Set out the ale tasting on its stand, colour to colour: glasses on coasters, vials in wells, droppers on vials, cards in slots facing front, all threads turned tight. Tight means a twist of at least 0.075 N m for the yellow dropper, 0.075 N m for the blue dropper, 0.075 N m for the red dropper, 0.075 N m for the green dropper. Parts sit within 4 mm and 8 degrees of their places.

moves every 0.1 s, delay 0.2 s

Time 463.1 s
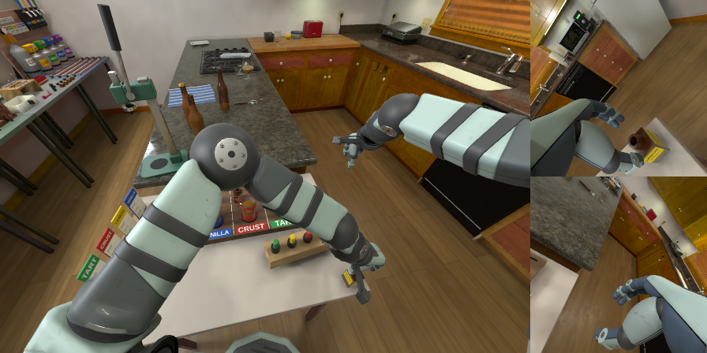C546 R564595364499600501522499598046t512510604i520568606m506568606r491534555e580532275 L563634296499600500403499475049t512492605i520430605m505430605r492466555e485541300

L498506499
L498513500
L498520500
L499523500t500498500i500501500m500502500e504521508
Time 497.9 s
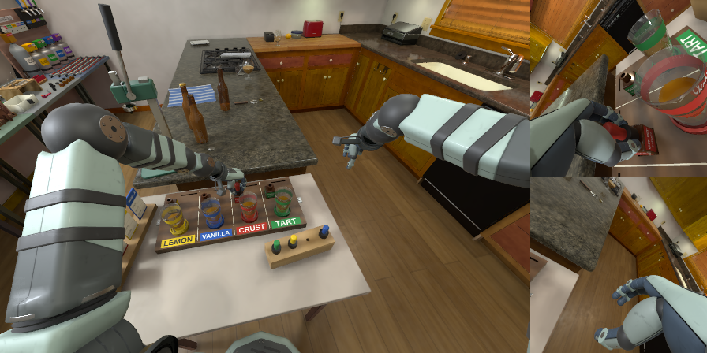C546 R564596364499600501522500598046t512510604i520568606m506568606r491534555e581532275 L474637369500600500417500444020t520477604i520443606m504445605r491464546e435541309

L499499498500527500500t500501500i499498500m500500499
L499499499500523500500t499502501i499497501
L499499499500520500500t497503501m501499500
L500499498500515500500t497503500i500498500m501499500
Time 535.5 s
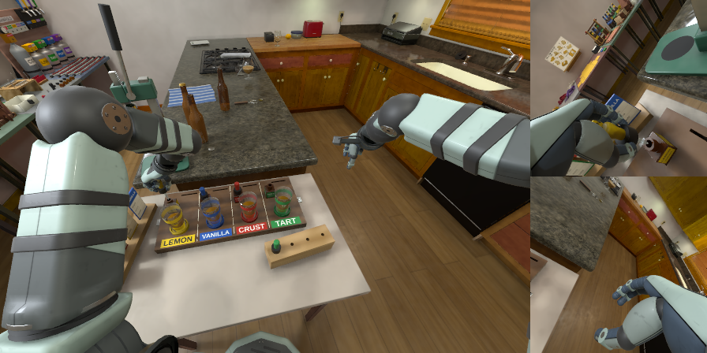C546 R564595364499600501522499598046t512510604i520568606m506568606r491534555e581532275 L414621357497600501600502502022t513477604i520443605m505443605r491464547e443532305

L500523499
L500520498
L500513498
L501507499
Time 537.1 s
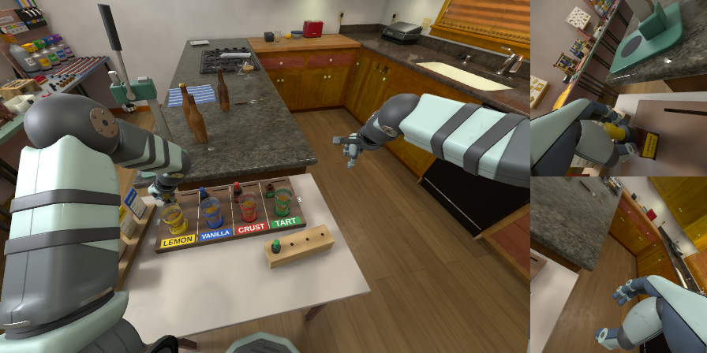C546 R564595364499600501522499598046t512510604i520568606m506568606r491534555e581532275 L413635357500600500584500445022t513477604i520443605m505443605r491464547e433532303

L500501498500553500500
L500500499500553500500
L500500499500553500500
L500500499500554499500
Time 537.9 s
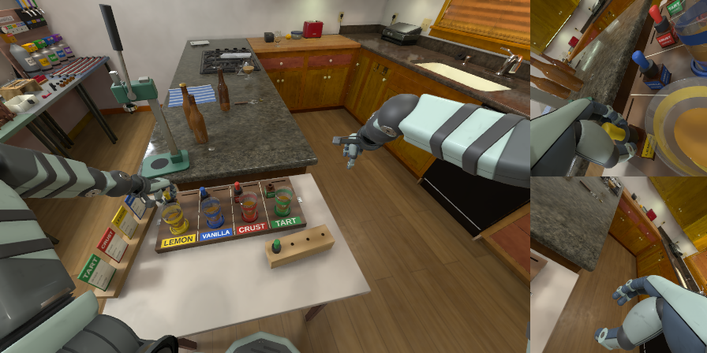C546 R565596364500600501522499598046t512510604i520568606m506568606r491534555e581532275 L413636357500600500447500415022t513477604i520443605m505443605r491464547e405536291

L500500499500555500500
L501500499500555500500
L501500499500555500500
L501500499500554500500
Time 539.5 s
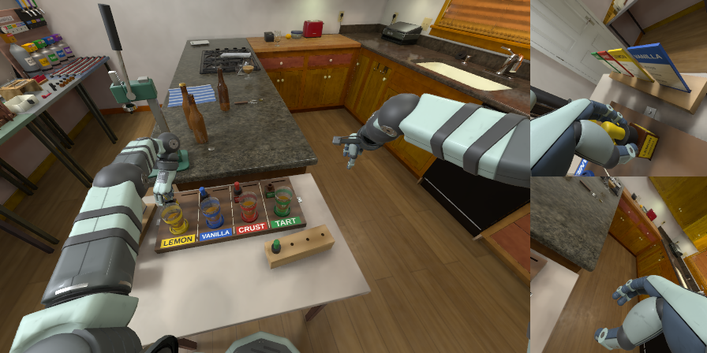C546 R564595364499600501522499598046t512510604i520568606m506568606r491534555e581532275 L413636358499600500524501597027t513480604i520440605m505440605r491464547e427572315

L500498496500480500500i500498500m500497500
L501498497501468500500r501501505
L501499498501457500500r501501504
L501499498500451500500r501501504
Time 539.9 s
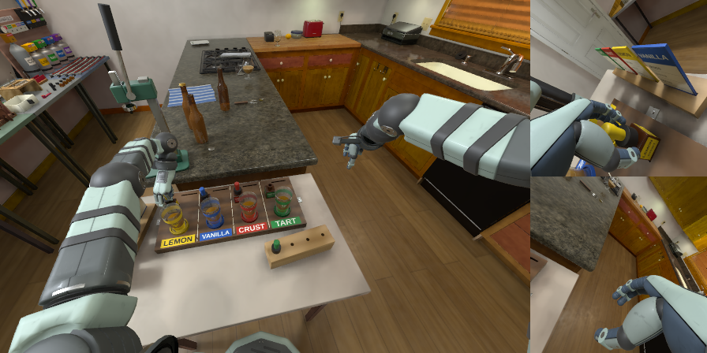C546 R564595364500600501522499598046t512510604i520568606m506568606r491534555e581532275 L413636357499600500498500600036t513485604i520436605m505436605r491465551e424571314

L501499497500447500500
L501498498500446500500
L501498498500447500500
L501498498500447500500
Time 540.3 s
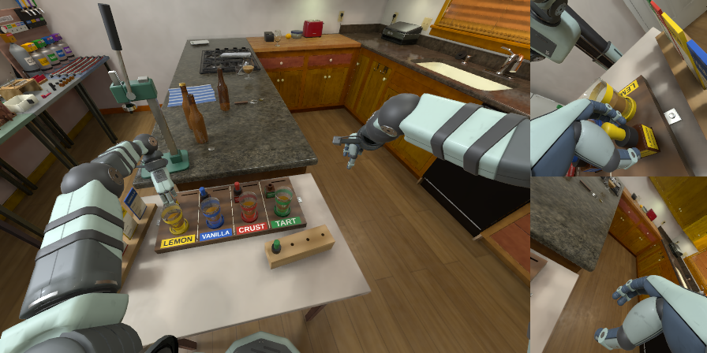C546 R564595364500600501522499598046t512510604i520568606m506568606r491534555e581532274 L413636357500600500438500579037t513485604i520436605m505436605r492466555e417568311

L501498498500447500500
L501498498500447500500
L501498498500447501500
L501499498500447501500
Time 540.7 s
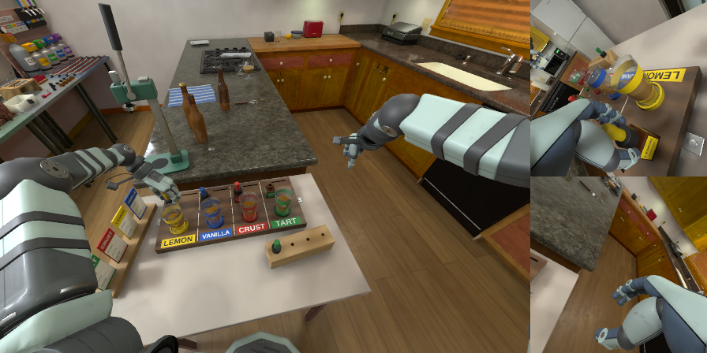C546 R565595364500600501522499598046t512510604i520568606m506568606r491534555e581532275 L413636357500600500400500504037t513485604i520436605m505436605r492466555e402554298

L502499499501447500500
L502499499501446500500
L501498499501446500500
L500498499500447501500
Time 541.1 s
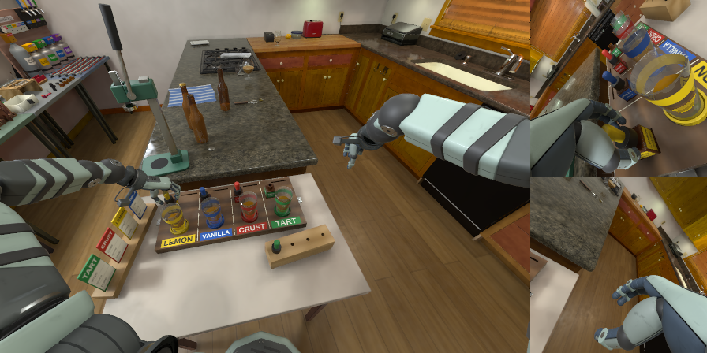C546 R565595364499600501522499598046t512510604i520568606m506568606r491534555e581532275 L414636357500600499427500432037t513485604i520436605m505436605r492466555e394545285

L500498500500447501500
L500498500501446501500
L500498500501447501500
L500499500501448500500
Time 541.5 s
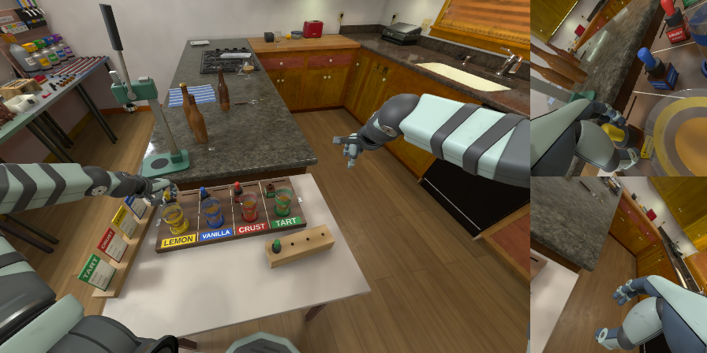C546 R565595364500600501522499598046t512510604i520568606m506568606r491534555e581532275 L414636357500600499485499401037t513485604i520436605m505436605r492466555e394541282

L501499500501449500500
L501499499500448500500
L500498499500447500500
L500499499500446500500e545514535
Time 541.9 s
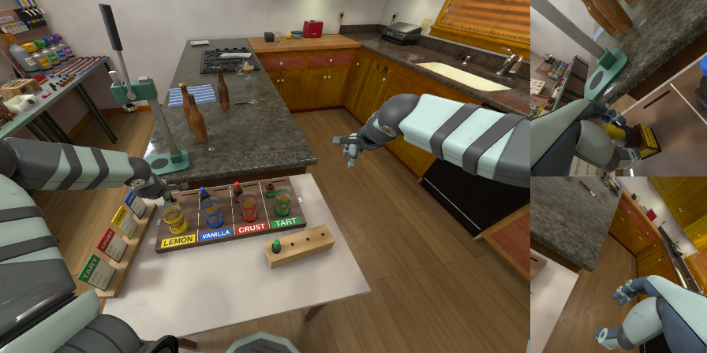C546 R564596364500600501522499598046t512510604i520568606m506568606r491534555e581532275 L414636357501600499564499423037t513485604i520436605m505436605r492466555e412536296

L500499498500450501500t500496500i500504500m501503500
L500499498500457501500t500493500i500507500m501507500
L500499498501472500500i500505500m500510500
L500499498501488500500t500496500i500505500m500504500
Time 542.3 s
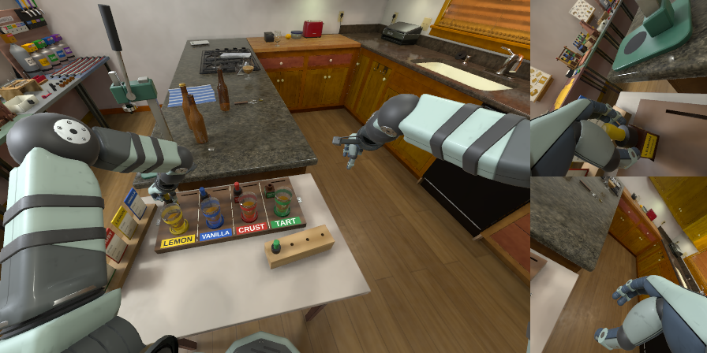C546 R564596364500600501522499598046t512510604i520568606m506568606r491534555e581532275 L413636357500600500599500483031t513483604i520439605m505438605r492466555e427542308

Lt500502500i500505500m500502500
Lt500496499i500502499m500501499
L500499499500500500500t501489498i499504499m500504499r500500498
Lt501485497m500505498
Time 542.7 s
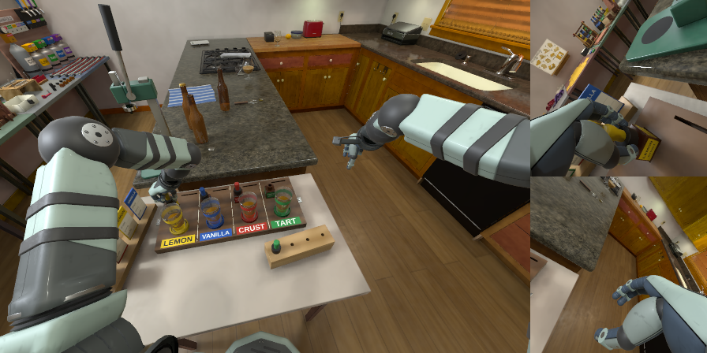C546 R564596364500600501522499598046t512510604i520568606m506568606r491534555e581532275 L414636357501600500600499494025t513481604i520444605m505442605r492466555e429544309

Lt501491498i499502499m500503499r500500497
Lt500491498i499504499m500505498
Lr500500498
L500499498500511500500t500490498i500506499m499507498r500500498
L500499498500527500500r500500498
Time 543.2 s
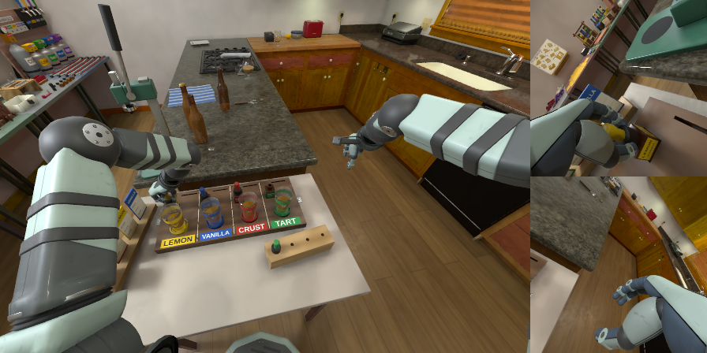C546 R564596364499600501522499598046t512510604i520568606m506568606r491534555e581532275 L413636357501600500600499494023t513478604i520443605m506442605r492466552e429544309

L500499498500541500500
L500500498500550500500i499505499r500500498
L500500498500554500500t501488497r500500498
L500500498500554500500t501486496i499506499m500507498
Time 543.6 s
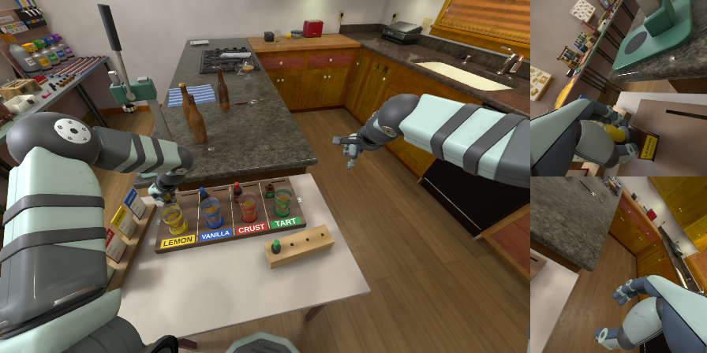C546 R564596364499600501522500598046t512510604i520568606m506568606r491534555e581532275 L413636357500600500592499461022t513479604i520444605m505443605r492466550e423539304

L500500498500553499500t501483495i499507498m500508497r499499499e458500464
L500500499500552499500t500484495i499508498
L500500499500552500500r500499499
L500500499501554500500r500499499
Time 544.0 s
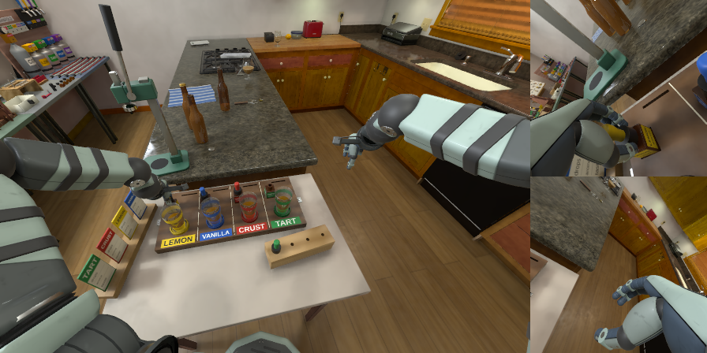C546 R564595364499600501522499598046t512510604i520568606m506568606r491534555e581532275 L414636357501600499530499405022t513478604i520444605m505443605r492466548e402537287

L500500499501556500500
L500500499500556500500
L500500499500556500500
L500499499500556500500
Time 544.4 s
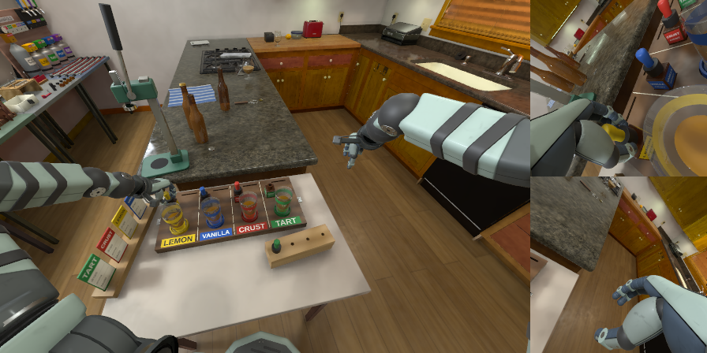C546 R565595364500600501522499598046t512510604i520568606m506568606r491534555e581532275 L414636357500600500454500411022t513478604i520444605m505443605r492465547e395542284

L500499499500556500500
L501500499500556500500
L501500498500556500500
L501499497500555500500
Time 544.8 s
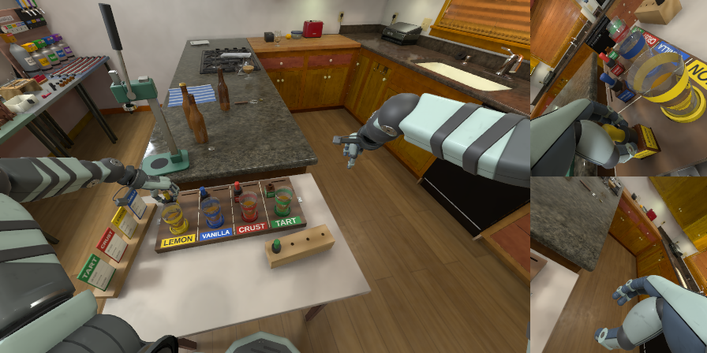C546 R565595364500600501522499598046t512510604i520568606m506568606r491534555e581532275 L413636357500600500404500472022t513478604i520444605m505443605r491465547e401551296

L501500497500555500500e526536529
L501500498500555500500
L502499498500556500500t499491498i499505499m500505499
L502499498500556501500t500498500i500501500m500501500
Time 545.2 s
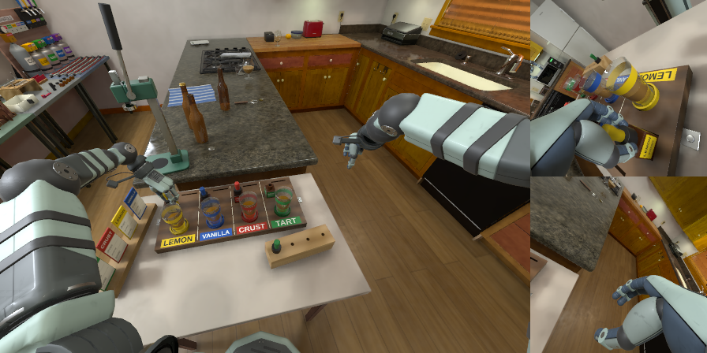C546 R565595364500600501522499598046t512510604i520568606m506568606r491534555e581532275 L413636357500600500409499541022t513478604i520444605m505443605r491465547e408561305

L502499498500553501500t500501500i500499500m500499500
L502499497500546500500
L501499497500537500500t500501500i500499500m500499500
L501499498500524500500i500499500m500499500
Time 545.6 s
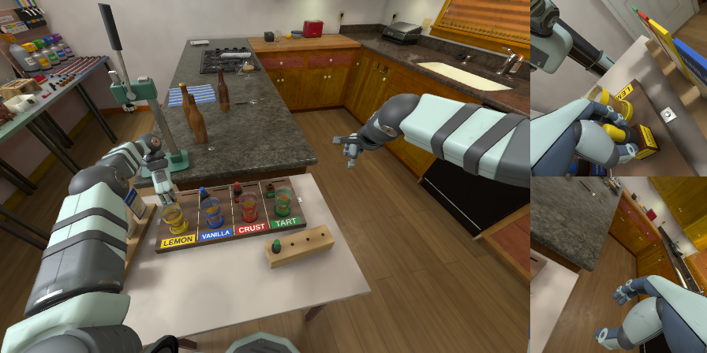C546 R564595364499600501522499598046t512510604i520568606m506568606r491534555e581532275 L413636357499600500474500597025t513480604i520443605m505442605r491465547e422572313

L501499498500512501500t500504500i500496500m500496500
L501499497500500501500t499506500i500494500m500495500r500501503
L501498497500488500500r500502505
L501498498500475500500t499502500r500502505
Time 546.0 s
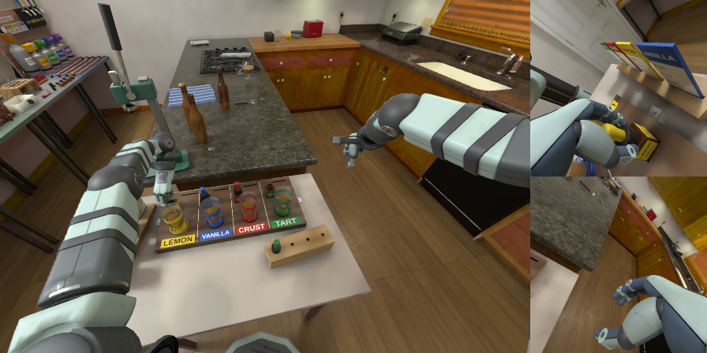C546 R564595364500600501522499598046t512510604i520568606m506568606r491534555e581532275 L413636357499600500504500600029t513482604i520441605m505440605r491465547e424573314

L501499498500464500500r500501505
L501499497500454500500r500500504
L501498497501449500500
L501498498500447500500
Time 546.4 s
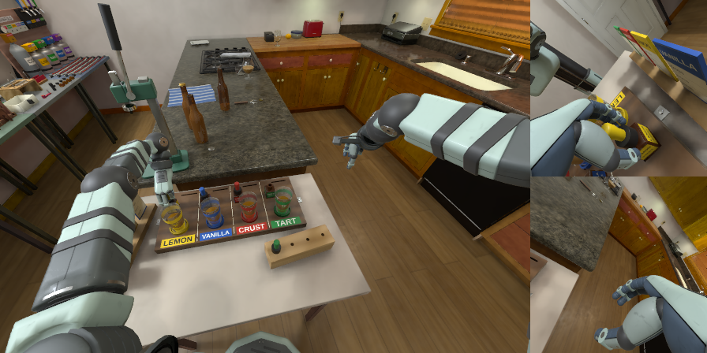C546 R564595364500600501522499598046t512510604i520568606m506568606r491534555e581532275 L413636357499600499465500594036t512485604i520436605m505437605r492467553e418571312

L501498498500447500500
L501498498500447500500
L501498498500447500500
L501499498500447500500
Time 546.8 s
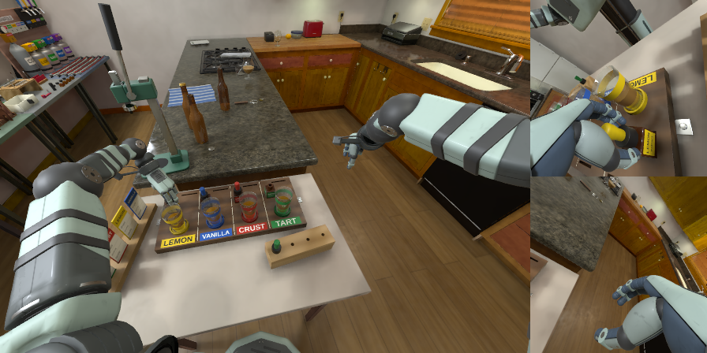C546 R564595364500600501522499598046t512510604i520568606m506568606r491534555e581532275 L413636357500600500410500543036t512485604i520436605m505437605r491466555e407560304

L501499498500447500500
L502499499501446501500e481475469
L501499499501447501500
L501499499500447500500
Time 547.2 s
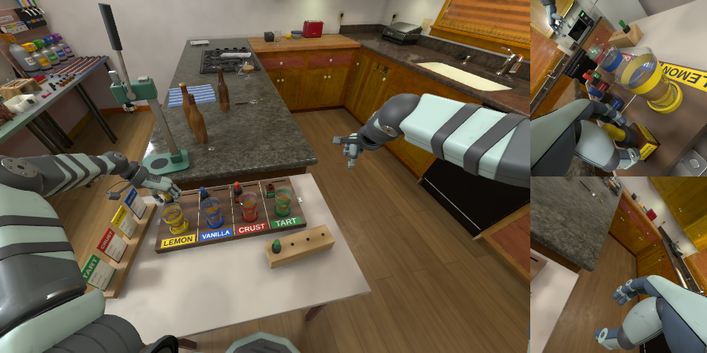C546 R565595364499600501522499598046t512510604i520568606m506568606r491534555e581532275 L413636357500600499406500467036t512485604i520436605m505437605r491466555e398547291

L501499499500447500500
L501498499500447501500
L501498500501447501500
L500498500501446501500m501499500e516490513
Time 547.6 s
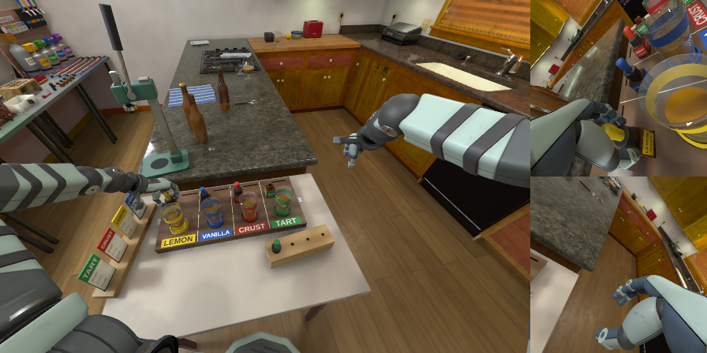C546 R565595364500600501522499598046t512510604i520568606m506568606r491534555e581532275 L414637357501600499456499410036t512485604i520436605m505437605r491466555e395541283

L500499499500446501500
L500498500500448501500
L501499500501449500500
L500499500501447500500
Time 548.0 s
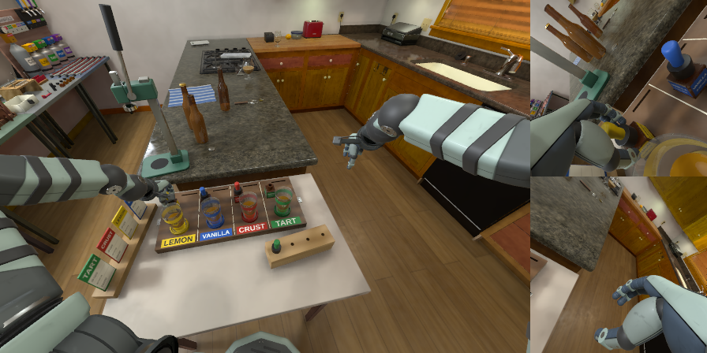C546 R565596364500600501522499598046t512510604i520568606m506568606r491534555e581532275 L414637357501600499531499405036t512485604i520436605m506436605r491466555e405537291

L500499499500448500500t500498500i500503500m500502500
L500498498500453501500t500495500i500505500m500505500
L500499498500463501500i500505500
L500499498501479500500t500495500i500505500m500505500
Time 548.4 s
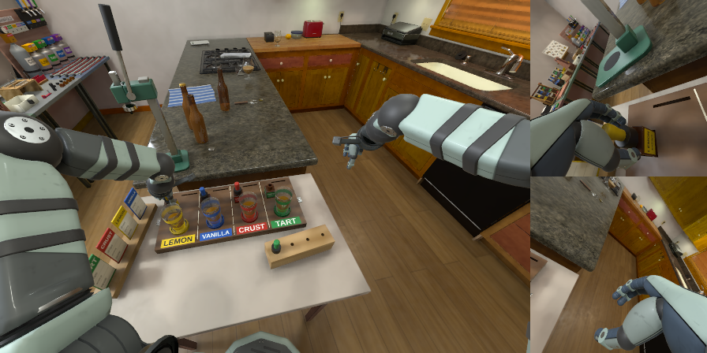C546 R564596364500600501522499598046t512510604i520568606m506568606r491534555e581532275 L413637357501600499582499443036t512485604i520437605m506436605r491466555e419537302

Lt500496500i500505500m500505500
Lt500496500
Lt500499500i500502500m500501500
Lt501492498i499504499m499502499r500500499
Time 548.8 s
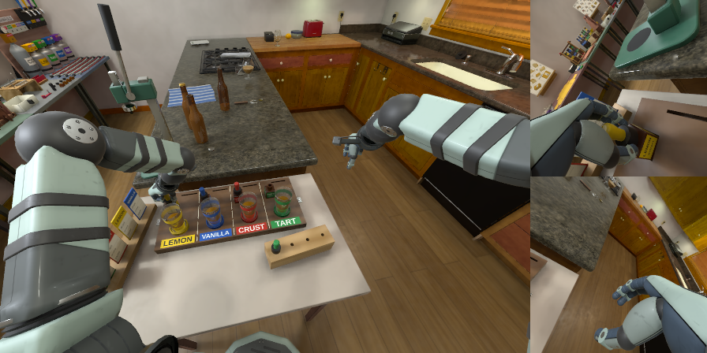C546 R564596364500600501522499598046t512510604i520568606m506568606r491534555e581532275 L413637357501600500597499474025t513480605i520443606m506442605r491466555e426540307

Lt501485496i499507498m499505498r500500497
Lt501483495i499508497m499507497
L500499500t501483495i499510497m500509497
Lr500500498
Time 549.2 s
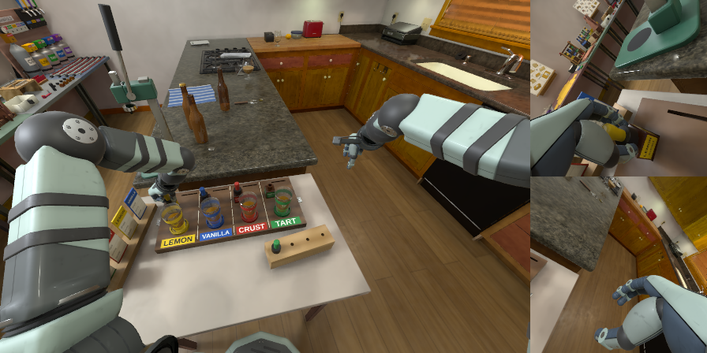C546 R564596364499600501522499598046t512510604i520568606m506568606r491534555e581532275 L413637357501600500596499474023t513479604i520443606m505443605r491466554e427540307

Lr500500498
Lr500500498
hold
L500500499500512500500r500499498
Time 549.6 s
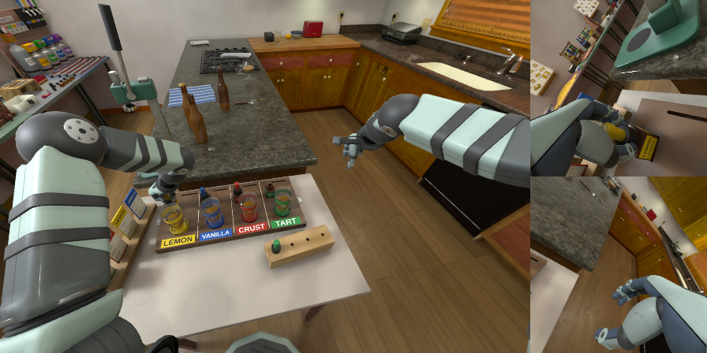C546 R564596364499600501522499598046t512510604i520568606m506568606r491534555e581532275 L413637357501600500596499474021t512478604i520444605m505444605r492466551e427541307

L500500499500529500500
L500500499500543500500
L500500499500551500500t502483495r500499498e456494471
L500500499500553500500
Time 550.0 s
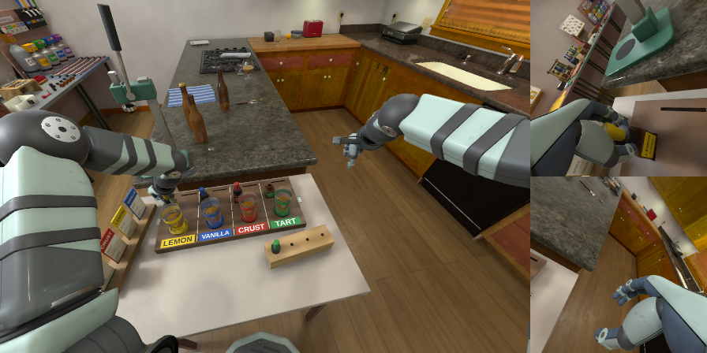C546 R564596364499600501522499598046t512510604i520568606m506568606r491534555e580532275 L413637357501600500581499441021t512478604i520444605m505444605r491465549e419537302

L500500499500552500500
L501500499500553500500
L501500499500555500500
L501500499501556500500
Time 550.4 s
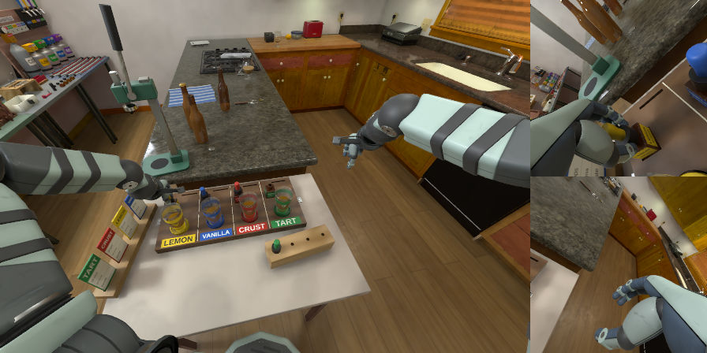C546 R564595364500600501522499598046t512510604i520568606m506568606r491534555e581532275 L414637358501600499519499402021t513478604i520444605m505444605r491465547e400538287

L501500499501556500500
L501500500500557500500
L501500500500557500500
L501500499500555500500
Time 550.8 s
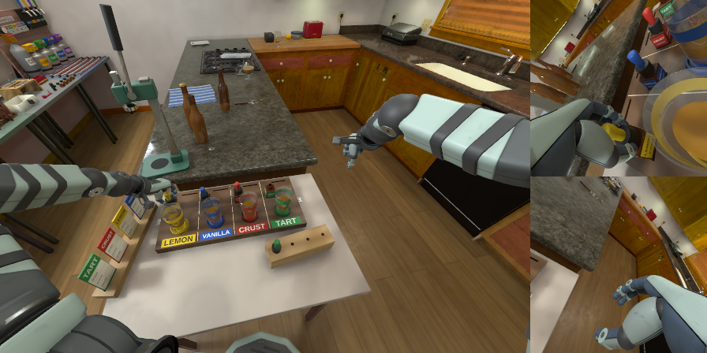C545 R565595364500600501522499598046t512510604i520568606m506568606r491534555e581532276 L414637358500600500451500413021t513478604i520444605m505444605r491465547e395542284

L501500498500551500500
L501500499500547500500t498483495m500506498r500499499
L501500498500543500500
L501500497500539500500t494484495m500505498
